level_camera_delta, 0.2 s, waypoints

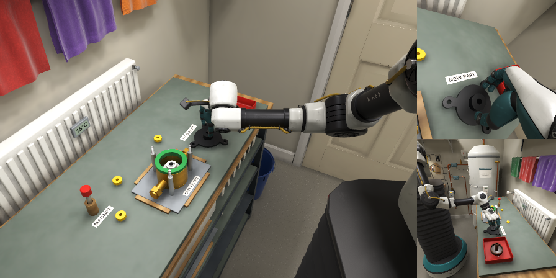R 9 682 806, -1 100 0, -22 0 98, 50, tips 15 14 124, 24 79 125, 6 79 125, -10 40 66, -21 39 59. Base. Camera 756, 1 67 74, 100 -2 0

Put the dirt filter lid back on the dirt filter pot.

R500504500500500500501t500499500i500500500m500500500r500500500l499500500 B500500500
